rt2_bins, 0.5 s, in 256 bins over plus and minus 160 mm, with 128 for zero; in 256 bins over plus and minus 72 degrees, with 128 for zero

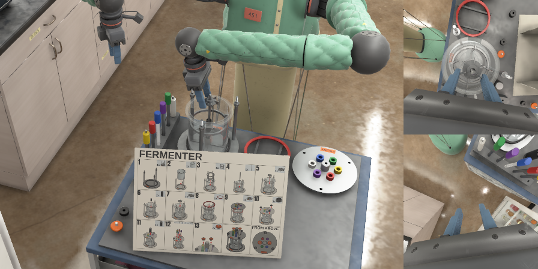R 555 -429 290, 0 0 -100, 78 63 0, 39. L 604 -114 221, 0 25 -97, 100 -3 -1, 48. Base. Camera 1897 184 1304, -71 -17 -68, -25 97 2

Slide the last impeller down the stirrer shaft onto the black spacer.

0 128 128 128 128 128 128 165 128 128 82 128 128 128 167 128 128 128
